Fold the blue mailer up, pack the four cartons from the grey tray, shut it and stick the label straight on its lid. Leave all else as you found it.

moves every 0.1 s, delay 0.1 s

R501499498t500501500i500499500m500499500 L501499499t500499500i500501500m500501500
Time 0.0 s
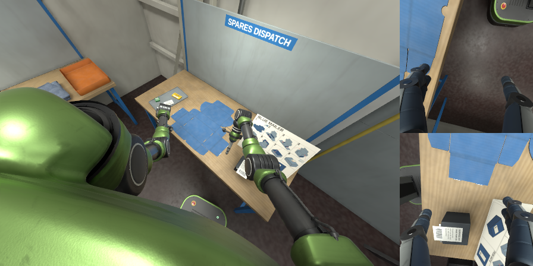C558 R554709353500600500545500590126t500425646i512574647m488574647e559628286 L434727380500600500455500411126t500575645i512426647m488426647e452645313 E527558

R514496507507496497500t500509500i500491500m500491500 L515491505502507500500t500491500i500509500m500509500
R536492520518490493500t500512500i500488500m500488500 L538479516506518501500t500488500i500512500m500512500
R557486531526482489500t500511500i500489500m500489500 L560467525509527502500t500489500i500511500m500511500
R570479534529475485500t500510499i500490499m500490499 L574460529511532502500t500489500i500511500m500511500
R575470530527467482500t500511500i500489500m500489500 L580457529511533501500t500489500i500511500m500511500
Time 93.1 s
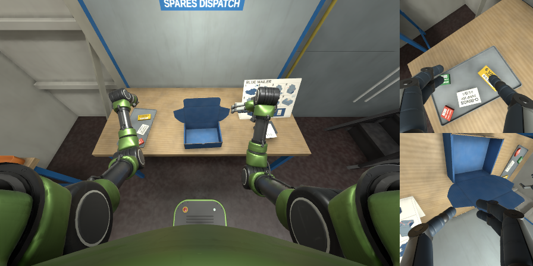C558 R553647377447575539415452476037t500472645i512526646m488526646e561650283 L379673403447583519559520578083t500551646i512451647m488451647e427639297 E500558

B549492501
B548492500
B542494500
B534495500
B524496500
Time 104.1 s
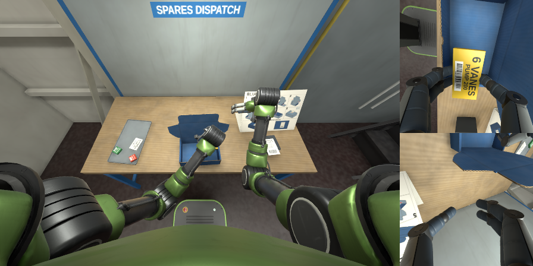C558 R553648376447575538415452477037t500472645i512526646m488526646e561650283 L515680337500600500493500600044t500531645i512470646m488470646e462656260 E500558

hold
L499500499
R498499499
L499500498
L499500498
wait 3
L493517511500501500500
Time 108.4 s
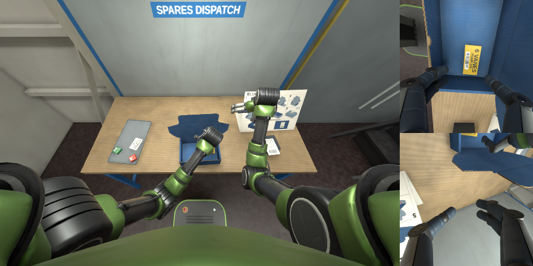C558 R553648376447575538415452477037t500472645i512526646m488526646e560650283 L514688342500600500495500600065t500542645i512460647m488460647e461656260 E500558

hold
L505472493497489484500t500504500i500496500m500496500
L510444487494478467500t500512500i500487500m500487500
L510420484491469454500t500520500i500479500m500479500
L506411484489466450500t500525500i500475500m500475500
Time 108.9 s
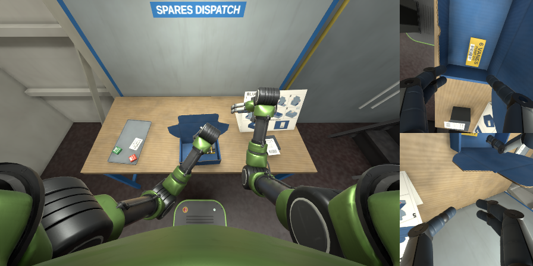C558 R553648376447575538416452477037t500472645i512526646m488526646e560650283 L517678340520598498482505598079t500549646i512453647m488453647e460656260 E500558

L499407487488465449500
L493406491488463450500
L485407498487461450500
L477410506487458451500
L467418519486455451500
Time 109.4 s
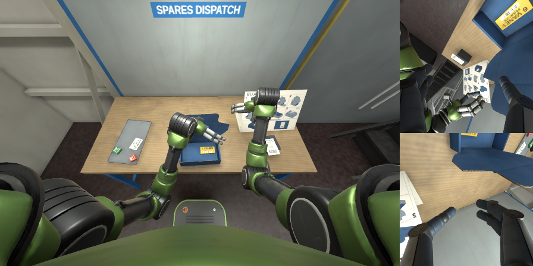C558 R553648376447575538415452477037t500472645i512526646m488526646e561650283 L517641337576564512453543577123t500571645i512431647m488431647e455657260 E500558

L458428531485453452500
L449443543484451454500
L443456551484451456500
L437471556485452459500
L433482558486453461500
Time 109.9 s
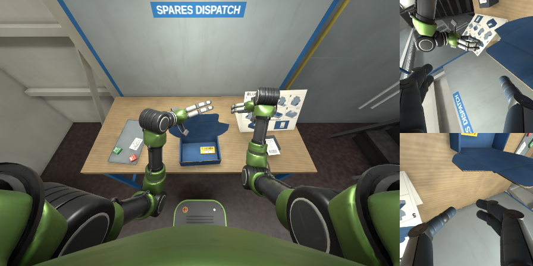C558 R553648376447575538415452477037t500472645i512526646m488526646e561650283 L500615352580518558458585532123t500571645i512431647m488431647e451657261 E500558

L429493556487455464500
L426502554487456466500
L423511549488458467500
L422518545488459468500
L420525540489459468500
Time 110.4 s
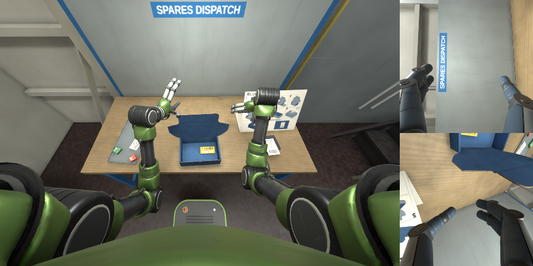C558 R553648376447575538415452477037t500472645i512526646m488526646e561650283 L470614375538502593495600500123t500571645i512431647m488431647e448657263 E500558

L420530535489460469500
L420536528489460469500
L420540523489460469500
L421545516490460469500
L423549510490460469500
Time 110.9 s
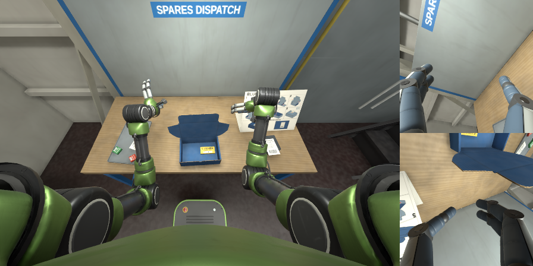C558 R553648376447575538415452477037t500472645i512526646m488526646e561650283 L437627388487512598540591494123t500571645i512431647m488431647e444656264 E500558

L425553503490460468500
L427557497490460467500
L431560490490459466500
L435563484490458465500
L440565477490457463500
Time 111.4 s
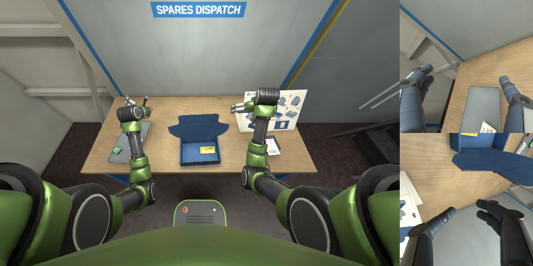C558 R553648376447575538415452477037t500472645i512526646m488526646e561650282 L407649388449539577574565516123t500571645i512431647m488431647e441655267 E500558

L446568471490455461500
L454570464490453458500
L462571459489451455500
L472567456489449452500
L482562454489448450500
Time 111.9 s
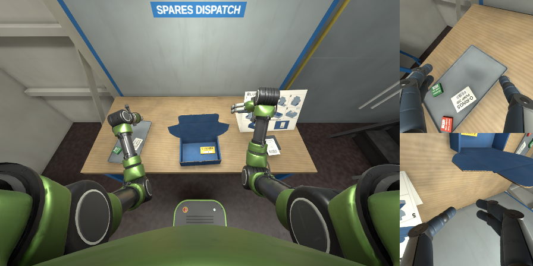C558 R553648376447575538415452477037t500472645i512526646m488526646e561650282 L388678374448578533576526559123t500571645i512431647m488431647e436654268 E500558

L493554455488448449500
L501544458489451451500
L505528470492465463500
L504514483495480479500
L503504493498492491500
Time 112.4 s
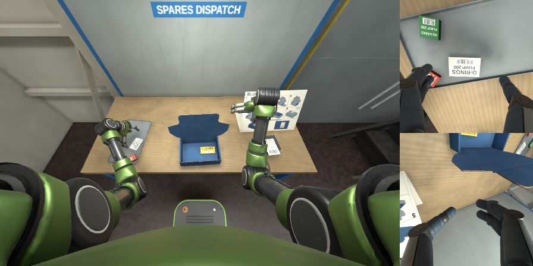C558 R553647376447575538415452477037t500472645i512526646m488526646e561650282 L387697358496600501534500594123t500571645i512431647m488431647e430653269 E500558

hold
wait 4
R501499499
hold
hold
L499515499
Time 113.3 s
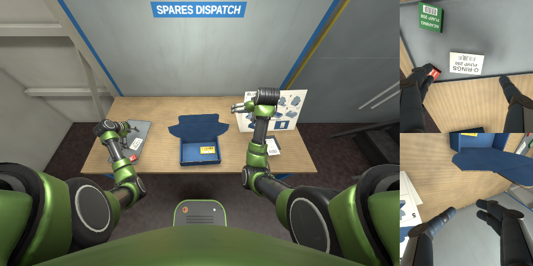C558 R553647376447575538415452477037t500472645i512526646m488526646e561650283 L387698357500600500530500595123t500571645i512431647m488431647e429653269 E500558

L498530500500501500500
L498541499
L498541499
L499534499
L500524499
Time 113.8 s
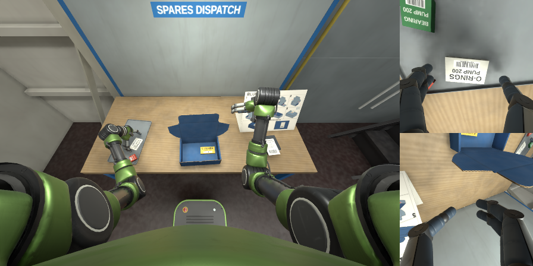C558 R553647376447575538415452477037t500472645i512526646m488526646e561650283 L386710357501600500531500595123t500571645i512431647m488431647e429653269 E500558

L501513499
R501500498 L501506499
hold
hold
hold
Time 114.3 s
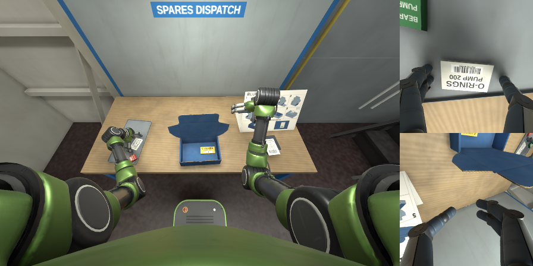C558 R553648376447575538415452477037t500472645i512526646m488526646e561650283 L386715357500600500531500595123t500571645i512431647m488431647e428653269 E500558

Lm500499500
Lt500495500i500505500m500504500
hold
Lt500495500
Lt500495500i500505500m500505500
Lt500494500i500506500m500505500
Lm500505500
Lt500494500i500506500m500506500
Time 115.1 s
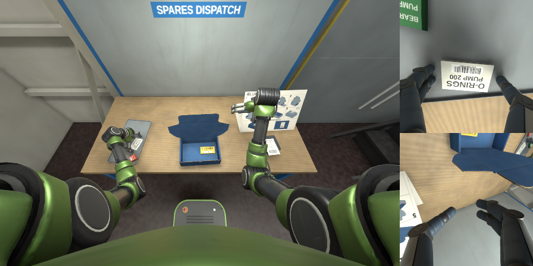C558 R553648376447575538415452477037t500472645i512526646m488526646e561650283 L386715357500600500531500595111t500564645i512436646m488436646e428653269 E500558

Lt500494500i500506500m500506500
Lt500494500i500506500m500506500
Lt500494500i500507500m500506500
Lt500494501i500507501m500507501
Lt500494501i500507501m500507501
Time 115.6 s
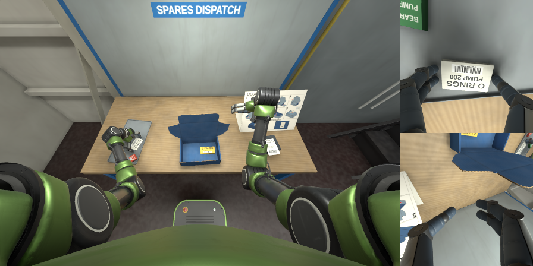C558 R553648376447575538415452477037t500472645i512526646m488526646e561650283 L386715357500600499531501595096t500556645i512443646m488442646e428653269 E500558

Lt500494500i500507501m500507501
Li500506500
Lt500501500i500501500m500505500
Lt500499500i500502500m500501500
Lt500490500i500508501m500507501
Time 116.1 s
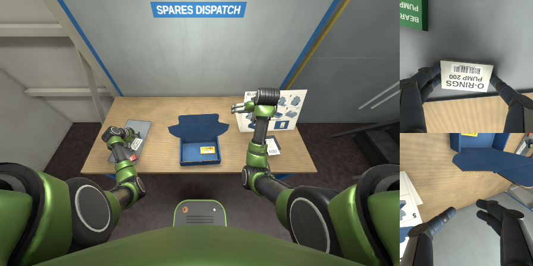C558 R553648376447575538415452477037t500472645i512526646m488526646e561650283 L386714358500600499531500595088t500552645i512447646m488447646e428653269 E500558

Lt500480499i500514501m500513501
Lt500474497i500520500m500519500
Lt500477498
Lt500477497i500523499m500522499
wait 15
L500495499
L500485499
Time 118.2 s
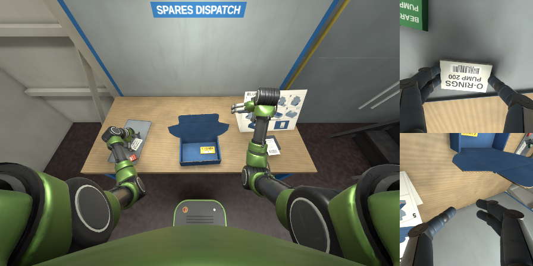C558 R553648376447575538415452477037t500472645i512526646m488526646e561650283 L386714358500600499530501595083t500548645i512448646m488448646e428653269 E500558

L500468499
L500450499
L501448499
L501462499
hold
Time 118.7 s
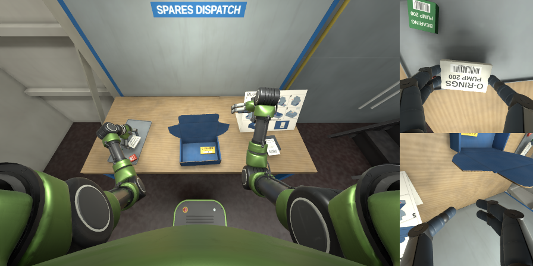C558 R553648376447575538415452477037t500472645i512526646m488526646e561650282 L386702357500600500531500595083t500548645i512448646m488448646e429653268 E500558

hold
hold
L500499499
L502500497500503502500
L514504489500520510500
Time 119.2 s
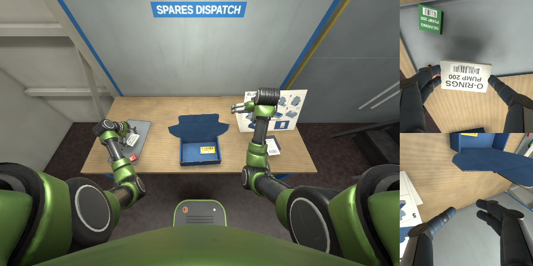C558 R553648376447575538415452477037t500472645i512526646m488526646e561650282 L386698357500600500531500595083t500548645i512448646m488448646e428653269 E500558

L527508479499539520500
R501499499 L534510473499555527500
L533508472499562530500
L528504475499565530500
L523500479500566530500
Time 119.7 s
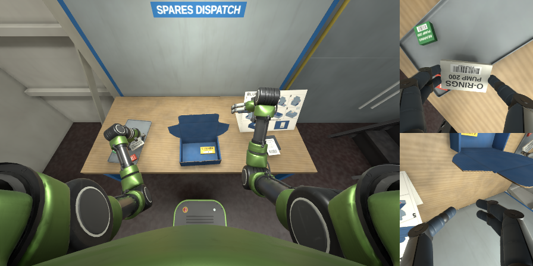C558 R553647376447575538415452477037t500472645i512526646m488526646e561650283 L395701350473596507576517563083t500548645i512448646m488448646e436656260 E500558

L521497483500567528500
L520494486500568527500
L522492488499568526500
L525490490498569524500
L529490491498569522500
